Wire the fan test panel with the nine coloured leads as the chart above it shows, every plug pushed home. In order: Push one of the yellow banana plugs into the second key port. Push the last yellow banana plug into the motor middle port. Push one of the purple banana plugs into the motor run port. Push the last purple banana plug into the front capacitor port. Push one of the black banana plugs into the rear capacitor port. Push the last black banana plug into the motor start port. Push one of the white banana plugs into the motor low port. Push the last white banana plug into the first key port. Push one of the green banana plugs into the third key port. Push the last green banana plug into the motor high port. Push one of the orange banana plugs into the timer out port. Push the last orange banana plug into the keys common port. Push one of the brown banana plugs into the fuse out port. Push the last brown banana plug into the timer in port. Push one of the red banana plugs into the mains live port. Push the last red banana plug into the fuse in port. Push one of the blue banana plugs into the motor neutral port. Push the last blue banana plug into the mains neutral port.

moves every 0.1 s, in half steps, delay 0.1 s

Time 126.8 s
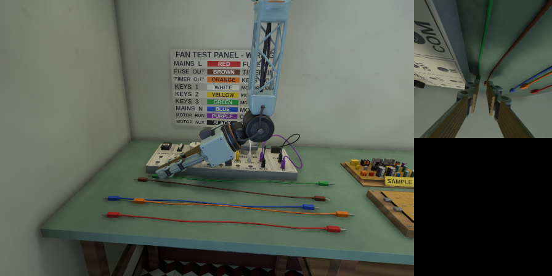C521 R464596417414550506493500400020e542437395

R468500496
R469498494
R467500490
R467500488
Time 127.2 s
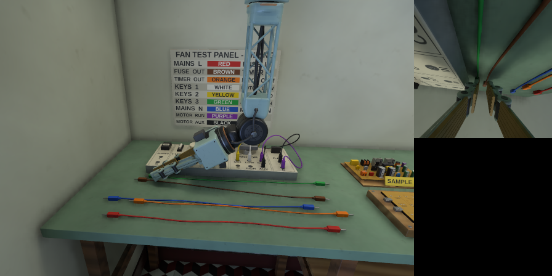C521 R459597416414550506493500400020e537438394

R465502489
R467500490
R469502489
R475500491
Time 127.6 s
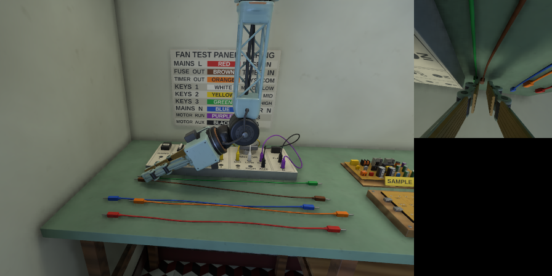C521 R452597414414550507492500400020e531438392

R491494495
R510482498
R538470503
R558470508
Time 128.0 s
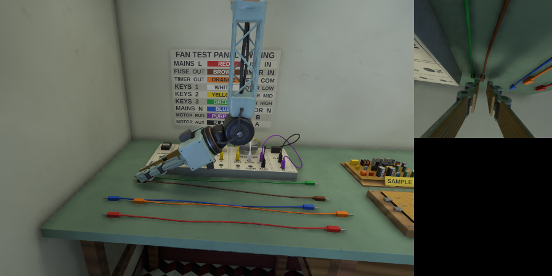C521 R450595413414550507492500400020e529436391

R576476515
R584486518
R582494519
R573494517
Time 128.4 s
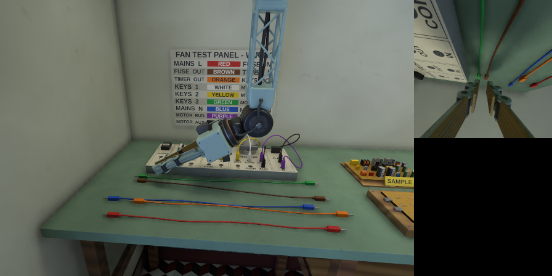C521 R464590416414550507492501400020e542431393

R550494511
R529498507
R512500503
hold
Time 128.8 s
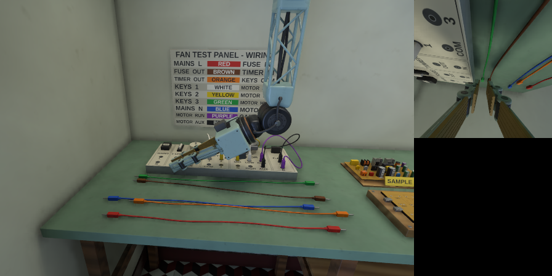C521 R476589418414550507492500400020e552430396

hold
hold
R485504500500502500500
R469508498500506500500
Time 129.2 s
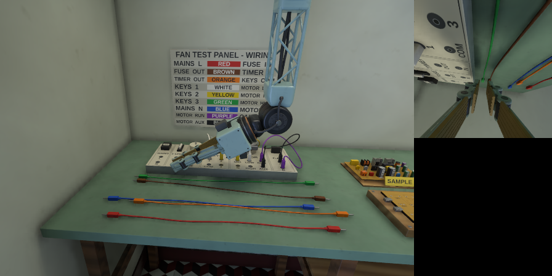C521 R476589418414550507492500400020e553430396

R445514498500510500500
R431518497500516500500
R425524497500518500500
R432526499502516499500
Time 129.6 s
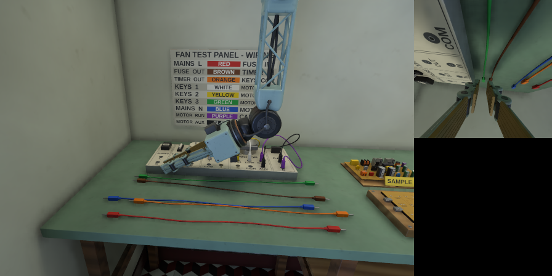C521 R466592418414550512486499401020e543432394

R452524501502512499500
R471520504
R478512505
R475504507500500500505
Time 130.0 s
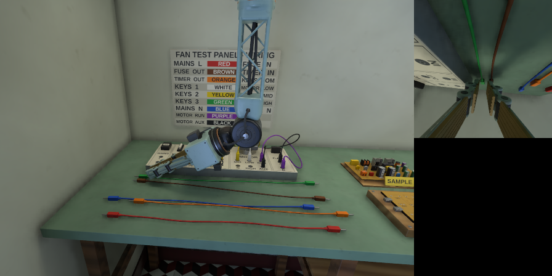C521 R456597418415550518479500402020e531437392

R469500505
R467500503500500500510
R466502502
R467502503
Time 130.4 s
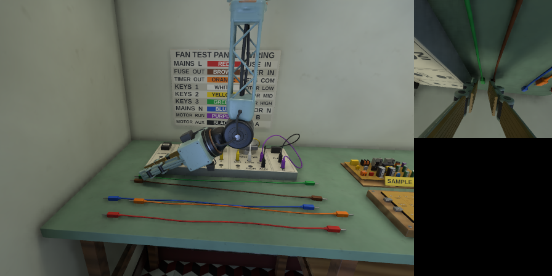C521 R450597419415550518479499402030e526438391

R479500502
hold
R506492498
R519486494
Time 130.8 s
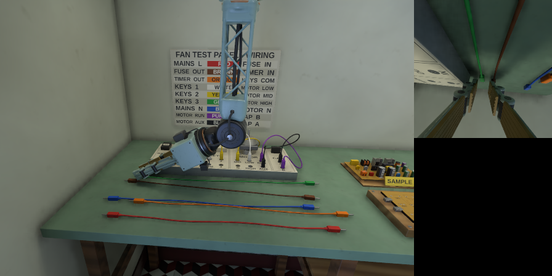C521 R445597419415550518479500402030e523438389

R543482493
R561488491500500500490
R570494491
R566500491
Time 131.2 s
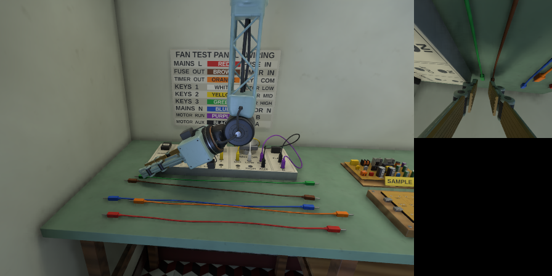C521 R453594418416550519478500402030e529434390

R550504494
R530502498
R513500499
hold
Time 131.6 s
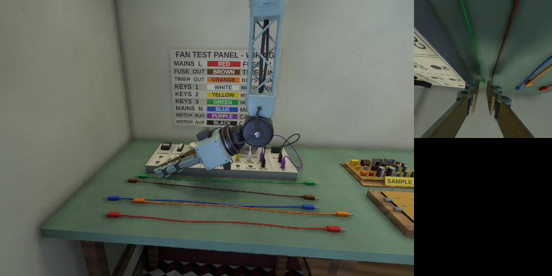C521 R464594416415550519478500402020e537434393

R500500500
hold
hold
hold
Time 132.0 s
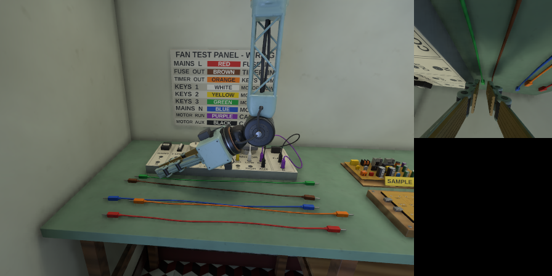C521 R464594417415550519478500402020e538434393

R484500503
R466500508
R448500511
R441502515
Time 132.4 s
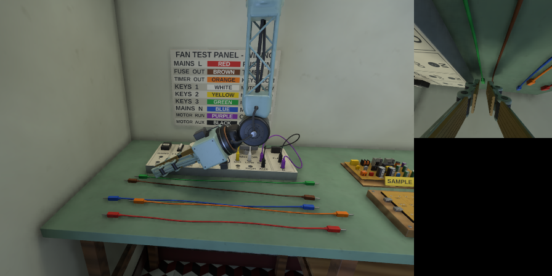C521 R460594417415550518479500402020e536434393

R443510514
R453520512
R475522507
R492520501
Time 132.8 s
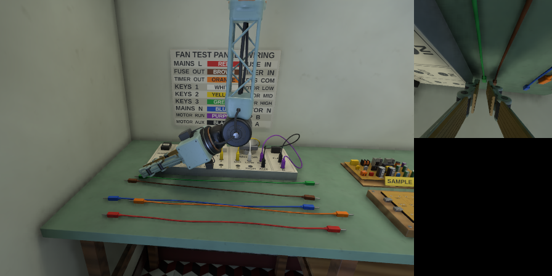C521 R449597420415550518479499402020e527437390

R503514501
R503510501
R501506502500500500500
hold
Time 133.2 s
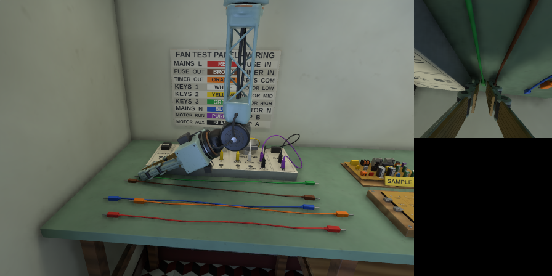C521 R449599420415550519479500402019e525440391

hold
R501504502500500500490
R501504502500500500490
R501504502500500500490
R501504502500500500482
R501502502
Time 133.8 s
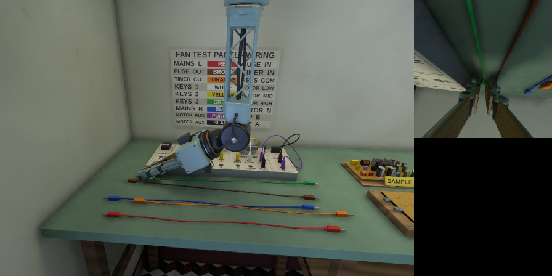C521 R448599420415550518479500402012e525440391

hold
hold
hold
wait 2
R503484501
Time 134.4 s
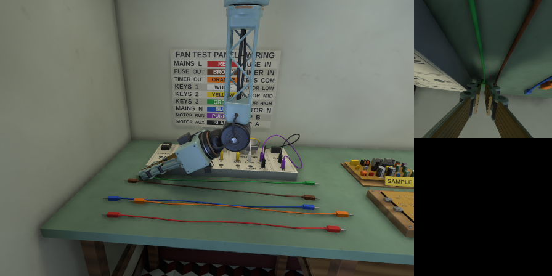C521 R448599420415550518479500402011e525440391

R504464500501498497500
R512442497506490489500
R519434494511480480500
R528436494515474474500
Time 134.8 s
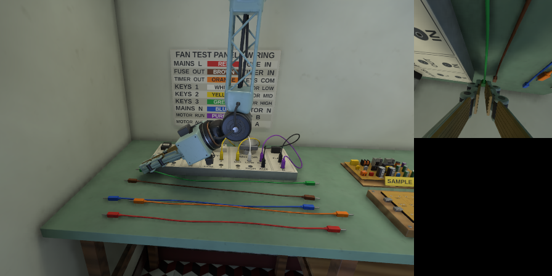C521 R450591420417553517483504402011e527433389

R532440493516472471500
R532448493518472471500
R532454493518474471500
R534460494518474471500
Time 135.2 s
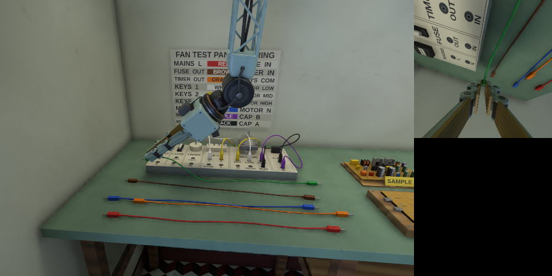C521 R456579418425565510503519402011e531413381

R537464495518476471500
R540468496520476470500
R540474498519476468500
R541476500519476468500
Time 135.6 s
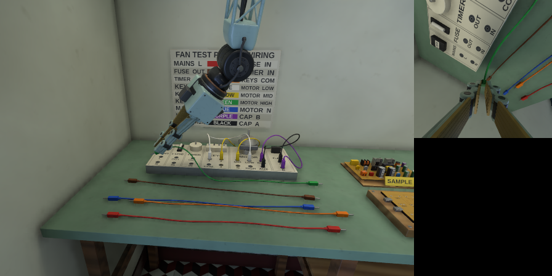C521 R464572417437577508524529408011e533398372

R543478499519478468500
R543482499521478469500
R543484499521478469500
R543486499519478468500
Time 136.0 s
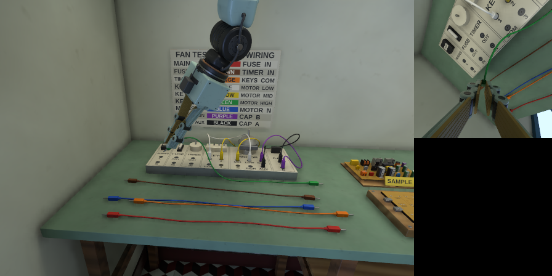C521 R473568417452587511545535418011e532388364

R545488498519478468500
R545490498521476469500
R545492498521476469500
R546490500521478469500
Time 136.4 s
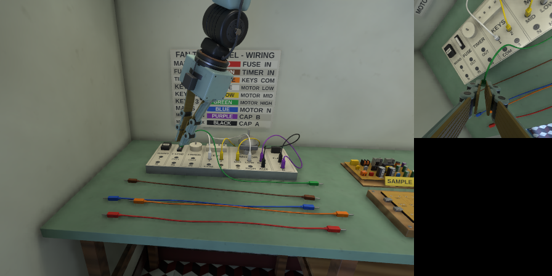C521 R482565417468593518565536433011e531381357

R548492499520478470500
R549492498521478469500
R550492496521478469500
R552494495521476469500
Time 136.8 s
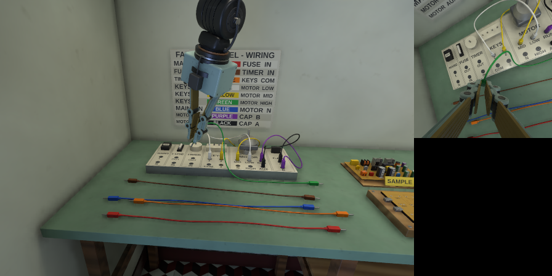C521 R491562418482595527581530449011e529376351

R557498495520476470500
R559500496520476472500
R562506497520476470500
R557520501520474470500
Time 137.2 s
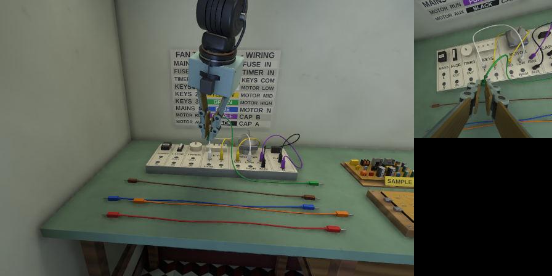C521 R502561418494592539593519468011e528373348

R551538502515474470500
R532558504515474474500
R516572502510476478500
R503576503507486486500
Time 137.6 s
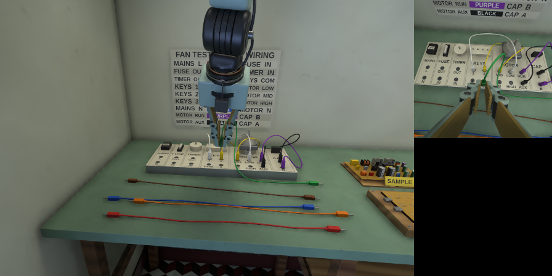C521 R511569418502588548599504488011e524379352

R500568504
R500550515
R502534525
R505516531
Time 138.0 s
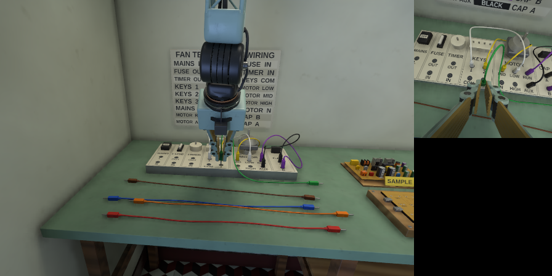C521 R511582421505587550600499492011e517392360

R505502531
R503498518
R501498508
hold
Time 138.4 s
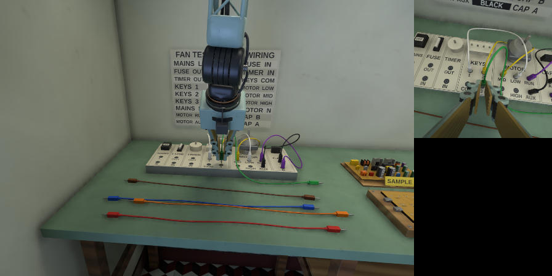C521 R512583426504587549600500492011e520394363

hold
hold
hold
hold
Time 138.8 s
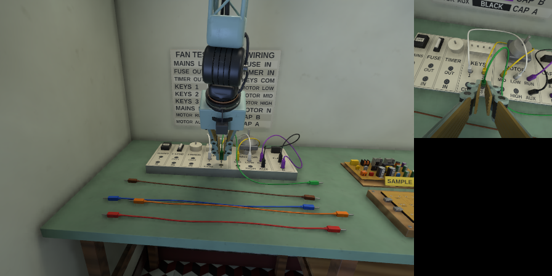C521 R512583426504587550600500492011e520394363

hold
hold
hold
R500504500
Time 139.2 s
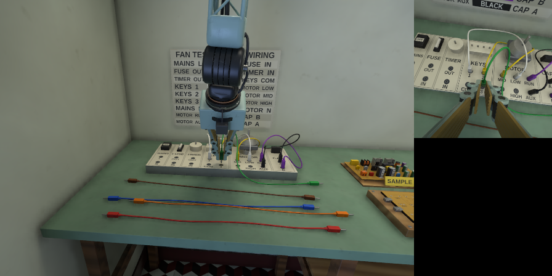C521 R512583426504587550600500492011e520394363

R500508500
R498512501
R500514500
R499516498
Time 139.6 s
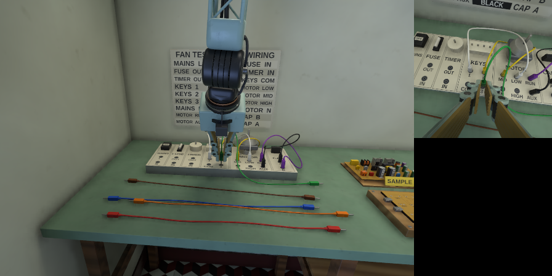C521 R512585426504587550600500492011e519395364

R500514500
R500510500
hold
hold
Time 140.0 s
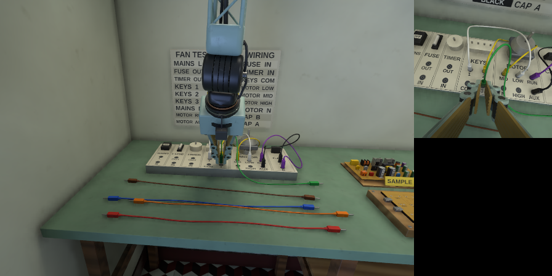C521 R512587426504587550600500492011e518397365

R500500500500500500500
hold
R500502500
R500506500
R500512500
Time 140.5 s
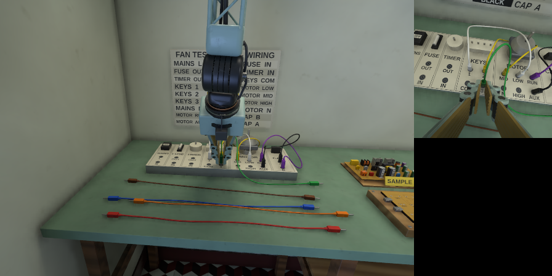C521 R512587426504587550600500492011e518398365

R501518502
R500524504
R500526504
R501522506
